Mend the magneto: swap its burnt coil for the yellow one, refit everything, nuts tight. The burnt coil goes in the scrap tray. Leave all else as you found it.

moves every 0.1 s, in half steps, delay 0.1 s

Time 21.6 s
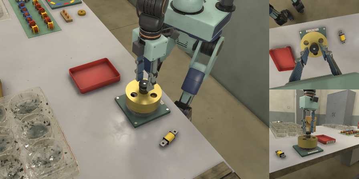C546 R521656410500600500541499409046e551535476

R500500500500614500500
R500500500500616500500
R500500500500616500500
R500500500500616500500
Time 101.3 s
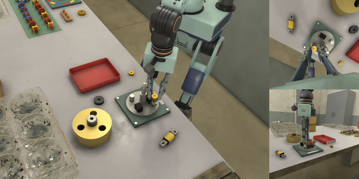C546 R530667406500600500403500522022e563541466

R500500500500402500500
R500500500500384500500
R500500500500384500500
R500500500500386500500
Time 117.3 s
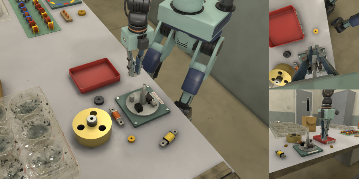C546 R512673438501600500586500552015e522537496

R496556507
R499536502
R500518500
R500508500499500502513
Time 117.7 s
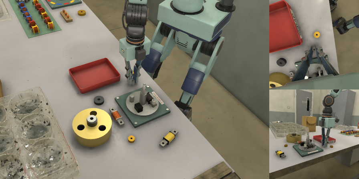C546 R512682439500600500586500552015e519542491

hold
R500502500500500500500
hold
hold
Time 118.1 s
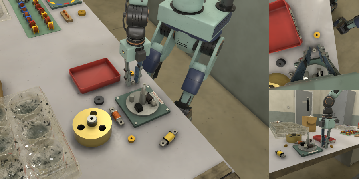C546 R512683439500600500586500552028e519542491

hold
R498474499e501490519
R501448498
R504426493
R511414480
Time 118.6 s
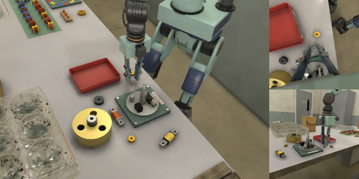C546 R512677439500600500586500552028e520539494

R522412462
R532422449
R537430437
R539438430
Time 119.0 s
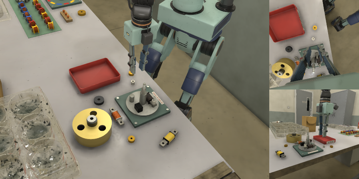C546 R517657430500600500586500552028e530532498

R543454423
R547474417
R546504421
R539530432
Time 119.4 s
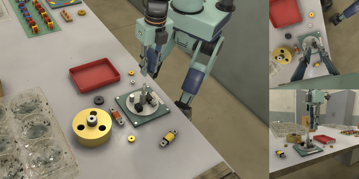C546 R525649415500600500586500552028e531534491

R524564457
R508588484
R501586498e477534469
R499570502
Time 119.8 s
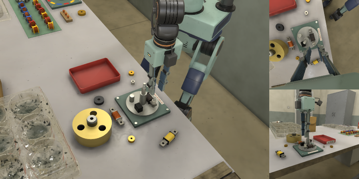C546 R531664406500600501586499552028e527545477

R500550500
R500532500
R500514500
R500504500
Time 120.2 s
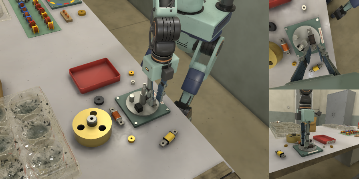C546 R531673406500600500586500552028e525548474

hold
R499500502500500500484
hold
hold
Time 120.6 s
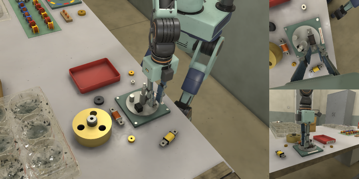C546 R531674406500600500586500552017e525548474

hold
hold
hold
R500472500
R499442496500502500500
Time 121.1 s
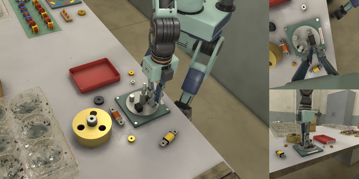C546 R531672406500600500586500552015e526547475

R496426476500512500500
R488432451500526500500
R482464421500542500500
R480504404500554500500
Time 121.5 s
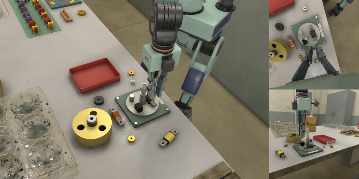C546 R529659399500600500592500540015e528544476

R480546404500558500500
R484570421498558501500
R487584447498556501500
R494584469498550501500
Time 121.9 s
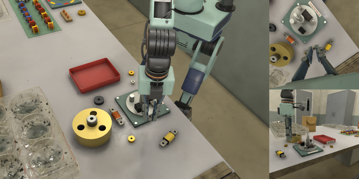C546 R526669380501600501600499498014e529558460

R497570487498534501500e500536477
R499544496498518501500e496520491
R498524501498508501500
R500512500498502501513
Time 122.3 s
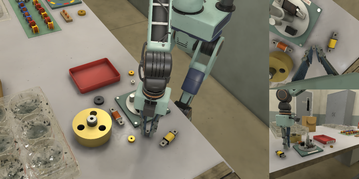C546 R525682378501600500597500476014e530568454

hold
R500502500500500500500
hold
hold
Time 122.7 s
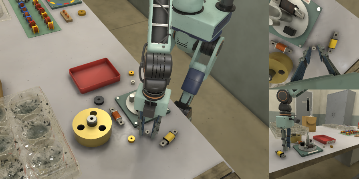C546 R525683378500600500597500476028e530568453

hold
R500472500500506500500
R500442500500516500500
R499416502500528500500
R501402504500536500540
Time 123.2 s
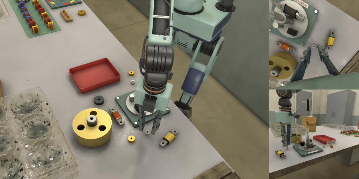C546 R525674378500600500595500468028e531565455

R503398521500540500540
R503406544500542500540
R502428571502542501540
R503452590502542499540
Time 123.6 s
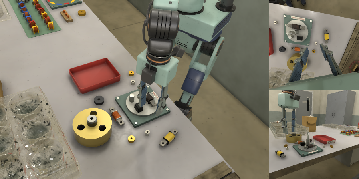C546 R525653384500600499581500441056e535551464

R504470602501542498535
R505488605500540500500
R505522590502532501500
R505556568502524499500e499488520
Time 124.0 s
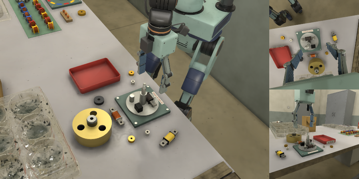C546 R526649406500600499559499419098e541536480

R500586537502514499500e483514487
R499598512e475532460
R502596501
R501580498
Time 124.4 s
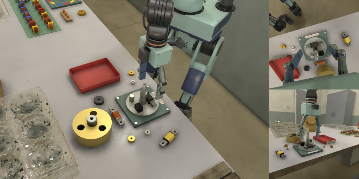C546 R527667413500600500552500414098e539537479

R500556500
R500534500500500500478
R500516500
hold
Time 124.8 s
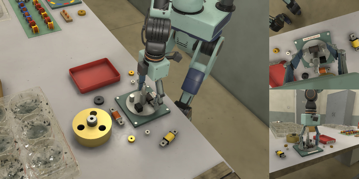C546 R527679413500600500552500414090e536544471

R500500500
hold
hold
R500500500500500500492
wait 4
R500474500
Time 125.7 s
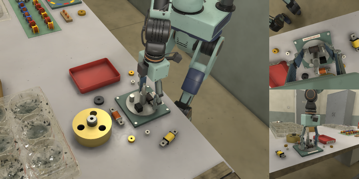C546 R527679413500600500552500414083e536544471

R500444500
R500416500
R500400500
R493394504500496500500
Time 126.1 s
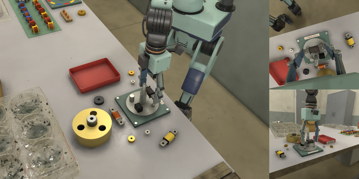C546 R527665413500600500552500414083e540536480

R480404513500486500500
R450444532500466500500
R421484547502446501500
R409510554502438499500
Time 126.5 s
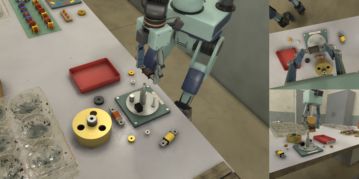C546 R519649418500600499567500425083e540531490

R411522555502436499500e449510528
R415532554500436500500
R413540554499436502500
R416544552500436500500
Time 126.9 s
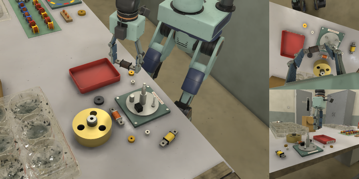C546 R499654430501600500594499465083e528534495

R416542552500436500500
R418540551500438500500
R423538548499442502500
R438530537499454502500
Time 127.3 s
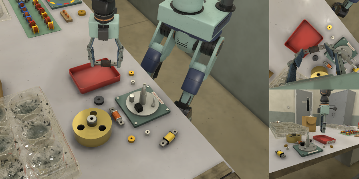C546 R484663439501600500600499506083e519539499

R458520526499466502500
R478510513501482502500
hold
R500500500500500500500
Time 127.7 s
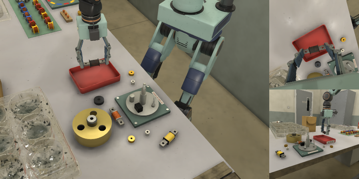C546 R473668445500600500595500532083e512543503

hold
hold
R501520496
R502542494500498500500
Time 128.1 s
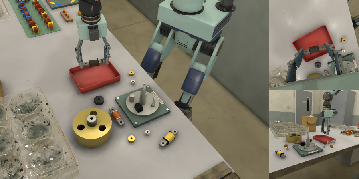C546 R473668445500600500595500532083e511543502

R501556496
R501556498
R500544500
R500528500e485516496
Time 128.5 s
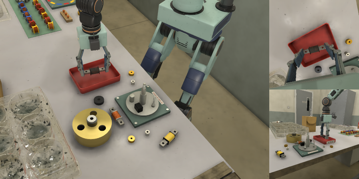C546 R474680445500600500595500533083e506549498

R500516500
R498508499500500500515
hold
R500504500
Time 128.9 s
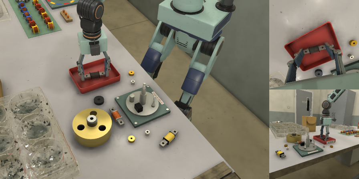C546 R474683445500600500595500533085e505551498

hold
hold
hold
R500474500
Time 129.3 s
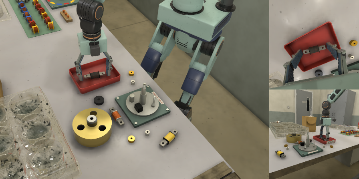C546 R474683445500600500595500533098e505551498

R502446499
R513424489500498500500
R526418474500494500500
R543428454500490500500
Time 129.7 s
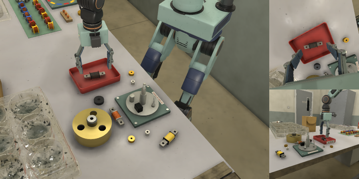C546 R476669442500600500594500535098e512543501

R558444439500488500500
R566454433501488498500
R568454431501486498500
R566454433500486500500
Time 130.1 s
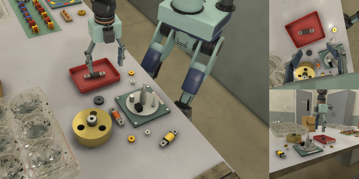C546 R488659430500600500591500542098e517540498

R566456431500486500500
R568468429500488500500
R570480425501486498500
R571490426501486498500e507520456
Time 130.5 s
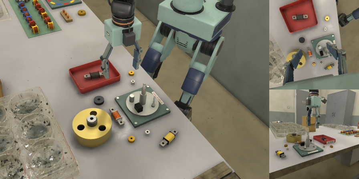C546 R505650413500600500585500552098e524540488

R572496424500486500500e508522453
R574500424500486500500e512524447
R574502423498486499500e515526444
R570516425498486499500
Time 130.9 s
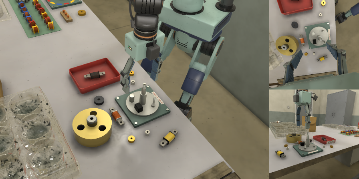C546 R519649398500600501580499560098e525544480

R566530431498486499500
R560550437500488500500
R554564444499488502500
R548574451498486501500
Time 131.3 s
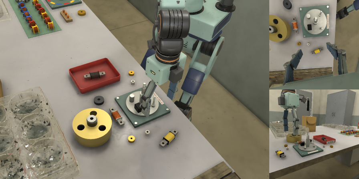C546 R533658384500600501574499568098e529553466

R540572457498488499500
R532560467498490499500
R523544475498492499500
R509522488
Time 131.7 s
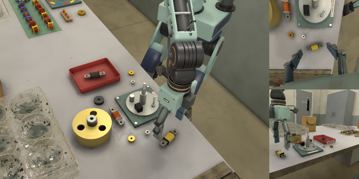C546 R542673375500600501567499574098e533565453

hold
hold
hold
R504524499
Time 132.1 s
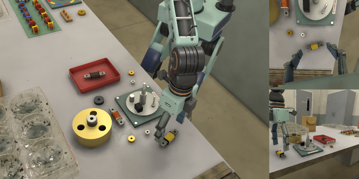C546 R542674374500600500567500574098e533566453

R507548498
R504550499500498500500
R500534500
R500518500
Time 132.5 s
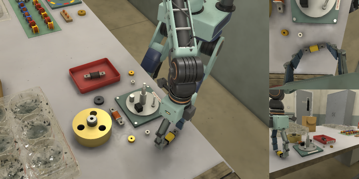C546 R543683374500600500566500575098e533570450

hold
hold
R500500500500500500478
R500500500
